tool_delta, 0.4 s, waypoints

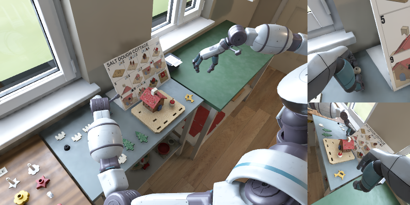R 338 724 902, -1 100 0, -100 -1 7, 45, tips 21 25 153, 30 91 155, 6 91 154. L -227 927 736, 22 95 22, 72 0 -70, 16, tips 25 -32 133, 26 -83 135, 9 -55 92. Base. Camera 926, 5 75 66, 100 -6 0

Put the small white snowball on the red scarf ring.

R500500500500500500501t500500500i500499500m500500500 L499500503500500500494t500498500i501507500m500500500 B500500500
